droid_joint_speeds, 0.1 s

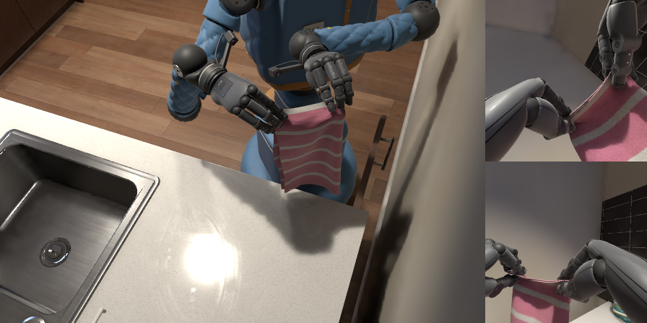R joints 34 42 20 123 66 -69 31, 524 -339 1217, 57 59 -57, 77 -14 62, 0, tips 16 34 125, 24 48 124, 6 49 125, -13 48 120. L joints 90 -19 -86 82 -24 -90 80, 543 -230 1217, 94 -9 -32, -31 12 -94, 0, tips 16 -36 125, 24 -50 125, 6 -51 125, -13 -48 121. Torso joints 343. Camera 990 -549 1817, -55 15 -82, 38 92 -8

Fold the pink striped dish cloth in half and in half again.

[0.00, 0.00, 0.00, 0.00, 0.00, 0.00, 0.00, 1.00, 0.000, 0.000, 0.000, 0.000, 0.000, 0.000, 0.000, 0.000, 0.000, 0.000, 0.000, 0.000, 0.00, 0.00, 0.00, 0.00, 0.00, 0.00, 0.00, 1.00, 0.000, 0.000, 0.000, 0.000, 0.000, 0.000, 0.000, 0.000, 0.000, 0.000, 0.000, 0.000, 0.000]
